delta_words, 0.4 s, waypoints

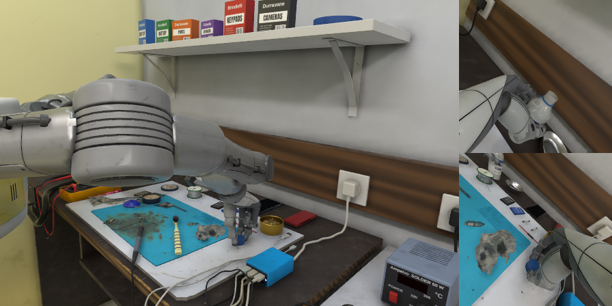R 35 378 734, 0 100 0, 55 0 84, 20, tips 16 33 133, 25 70 135, 7 70 134, -11 47 60. L -89 327 1152, 96 26 6, 7 -1 -100, 41, tips 14 -21 134, 25 -78 135, 7 -80 135, -10 -80 131. Camera 1163, 1 22 98, 100 -3 0

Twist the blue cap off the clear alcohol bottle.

R down 2 near 1 ccw 1 open 2t500499500i500501500m500501500r500500500 L down 1 away 1 ccw 1 open 2t500501500i500499500m500499500r500499500
